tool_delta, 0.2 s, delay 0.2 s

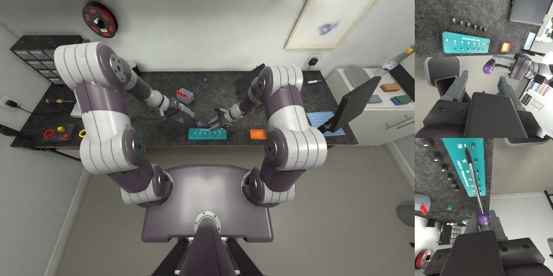R 24 668 397, -66 75 0, 9 8 -99, 27. L -106 581 396, 64 77 1, 77 -64 0, 69. Base. Head 0 64. Camera 855, 0 90 44, 100 0 0

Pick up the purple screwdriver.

R484501512500494514473 L500505553494500500500 B500500500
